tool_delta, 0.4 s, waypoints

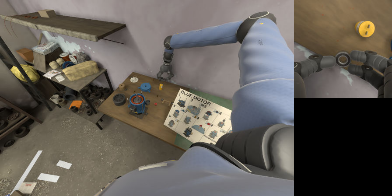R 172 644 797, 1 100 6, -100 2 -7, 24, tips 0 -25 159, 15 22 160, -15 21 160. Base. Head -20 49. Camera 713, 0 76 65, 100 0 0

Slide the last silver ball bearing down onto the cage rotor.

R539538424500500483485t500507497i500495498m500494497 B500500500 E500500
